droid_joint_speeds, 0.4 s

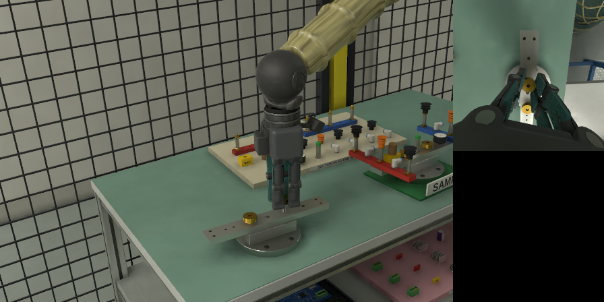R joints 103 9 68 91 -77 -70 -146, 716 169 85, 1 0 -100, -68 73 0, 20. Torso joints 643. Base. Camera 299 936 570, 53 -75 -41, -83 -55 -7

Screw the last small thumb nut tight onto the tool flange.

[-0.02, -0.01, -0.02, -0.02, 0.01, 0.01, -0.02, 1.00, 0.000, 0.000, 0.000, 0.000]
